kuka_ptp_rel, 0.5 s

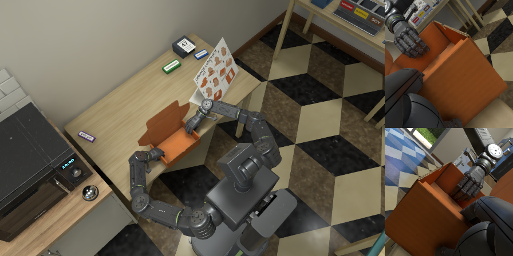R joints 46 41 -53 68 112 -68 -84, 533 -184 823, 1 28 -96, 4 96 28, 5, tips 14 31 103, 18 47 104, 4 49 103, -10 50 101, -23 51 91. L joints 62 26 -80 60 117 -58 -81, 549 58 802, 0 -16 -99, 9 98 -16, 5, tips 13 -32 103, 17 -49 104, 3 -49 104, -11 -49 102, -23 -53 91. Torso joints 720. Base. Camera -106 399 2437, 36 -33 -87, -70 -71 -2

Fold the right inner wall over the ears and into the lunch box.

R: PTP_REL {A1 -0.24, A2 -1.24, A3 -0.27, A4 -2.21, A5 -0.80, A6 0.21, A7 -1.19}
R: GRIP(0.2)
R: SET_thumb({thumb_x -0.9, thumb_y -2.5, thumb_z 0.4})
R: SET_index({index_x 0.2, index_y 3.9, index_z 1.9})
R: SET_middle({middle_x 0.0, middle_y 1.0, middle_z 0.7})
R: SET_little({little_x 0.2, little_y 2.0, little_z 0.8})
L: PTP_REL {A1 0.04, A2 -0.31, A3 0.05, A4 -0.61, A5 0.10, A6 -0.24, A7 -0.22}
L: GRIP(0.6)
